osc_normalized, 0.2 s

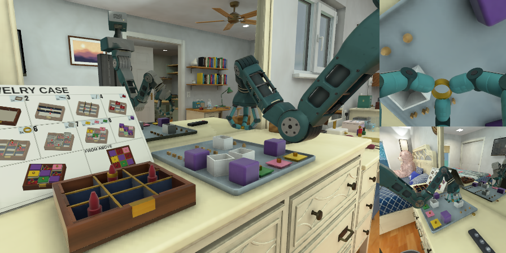R 526 -71 94, 7 2 -100, -52 85 -2, 19, tips 0 -20 136, 15 9 136, -15 8 135. Base. Camera -12 586 238, 79 -59 -15, -60 -80 -2

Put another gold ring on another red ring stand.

[-0.046, 0.340, 0.032, -0.002, -0.029, 0.150, 0.94, 0.000, 0.000, 0.000, 0.000, 0.000, 0.000, 0.000, 0.000, 0.000, 0.000, 0.000, 0.000]
